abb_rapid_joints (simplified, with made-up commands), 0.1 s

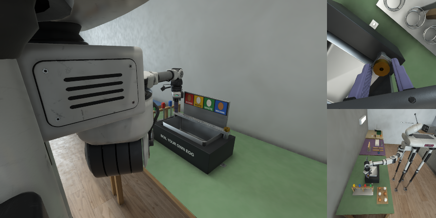R joints -59 99 99 48 77 90 -127, 798 396 945, 0 0 -100, 65 76 0, 37. Torso joints 629. Base. Camera 137 -251 1275, 61 72 -33, 76 -65 -1
MoveAbsJ [-59.0,99.1,98.6,47.6,77.3,90.0,-127.2], v10, fine, tool0;
g_MoveTo 37.2;
Set_torso [628.8];
Set_base [0.0,0.0,0.0];

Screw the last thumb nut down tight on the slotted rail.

MoveAbsJ [-59.2,98.5,97.2,47.8,78.7,90.4,-156.3], v60, fine, tool0;
g_MoveTo 22.2;
Set_torso [630.0];
Set_base [-0.1,0.1,0.0];
